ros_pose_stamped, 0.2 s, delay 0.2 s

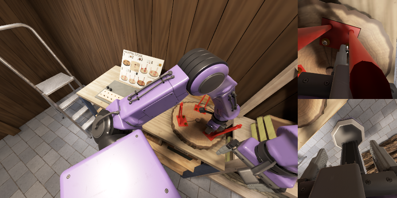R 356 -44 277, 0 0 -100, 0 -100 0, 94. L 534 87 82, 1 -7 -100, -100 -8 0, 9. Base. Head 58 49. Camera 91 66 665, 35 56 -75, 85 -53 0
right_pose: {position: {x: 0.3561, y: -0.0439, z: 0.2769}, orientation: {x: -1.000, y: 0.001, z: 0.000, w: 0.000}}
right_gripper: {position: 0.0940}
left_pose: {position: {x: 0.5344, y: 0.0871, z: 0.0817}, orientation: {x: 0.734, y: -0.678, z: 0.025, w: 0.022}}
left_gripper: {position: 0.0093}
base: {forward: 0.0000, left: 0.0000, turn_left: 0.000}
head: {pan: 1.013, tilt: 0.854}

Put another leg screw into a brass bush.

right_pose: {position: {x: 0.3561, y: -0.0436, z: 0.2769}, orientation: {x: -1.000, y: 0.001, z: 0.000, w: 0.000}}
left_pose: {position: {x: 0.5338, y: 0.0864, z: 0.0797}, orientation: {x: 0.734, y: -0.678, z: 0.026, w: 0.022}}
left_gripper: {position: 0.0047}
